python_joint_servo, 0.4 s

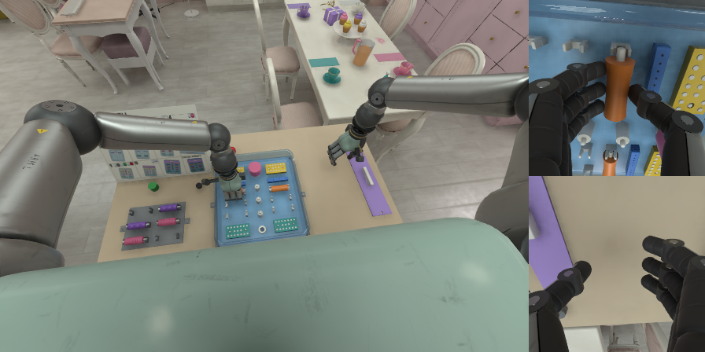R joints 91 53 -122 91 -58 0 38, 513 -377 119, 0 1 -100, 0 100 1, 53, tips 0 -36 145, 23 34 147, 0 34 147, -23 34 147. L joints 78 19 -114 97 -64 -14 -13, 438 72 71, -1 0 -100, 100 0 -1, 22, tips 0 20 145, 23 -19 147, 0 -19 147, -23 -19 146. Torso joints 854. Base. Camera 120 -10 782, 46 -6 -89, -12 -99 0
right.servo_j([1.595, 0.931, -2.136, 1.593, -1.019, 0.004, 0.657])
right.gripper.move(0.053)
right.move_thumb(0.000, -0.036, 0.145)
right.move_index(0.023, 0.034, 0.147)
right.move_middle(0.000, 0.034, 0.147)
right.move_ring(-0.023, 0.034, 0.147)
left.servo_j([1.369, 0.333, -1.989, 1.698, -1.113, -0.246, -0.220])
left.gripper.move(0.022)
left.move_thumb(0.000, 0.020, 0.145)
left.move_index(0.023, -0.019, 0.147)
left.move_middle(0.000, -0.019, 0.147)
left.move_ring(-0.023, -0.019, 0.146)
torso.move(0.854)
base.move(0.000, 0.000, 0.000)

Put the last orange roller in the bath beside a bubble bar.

right.gripper.move(0.052)
right.move_ring(-0.023, 0.033, 0.147)
left.servo_j([1.347, 0.327, -1.999, 1.669, -1.091, -0.257, -0.243])
left.gripper.move(0.007)
left.move_thumb(0.000, 0.010, 0.141)
left.move_index(0.023, -0.013, 0.145)
left.move_middle(0.000, -0.012, 0.145)
left.move_ring(-0.023, -0.013, 0.144)
